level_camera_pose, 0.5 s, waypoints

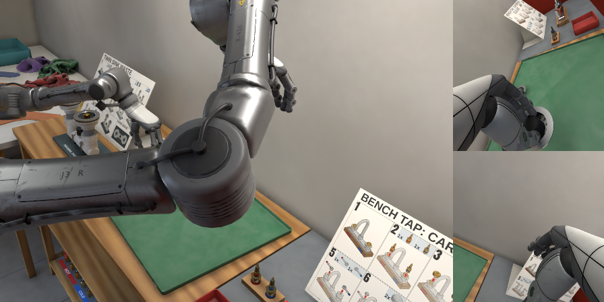R 79 353 770, 0 100 0, 88 0 47, 104, tips 9 -10 133, 25 112 135, 7 113 135, -11 113 131. L -222 680 1126, 0 100 0, -94 0 33, 21, tips 15 -31 134, 26 -69 135, 6 -68 135, -11 -46 60. Base. Camera 843, 3 51 86, 100 -5 0
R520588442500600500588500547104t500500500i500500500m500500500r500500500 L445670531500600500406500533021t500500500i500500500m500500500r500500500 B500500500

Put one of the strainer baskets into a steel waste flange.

R520588443500600500589500547104 L415653569500600500404500472007t500488497i499507498m500506498r500501501
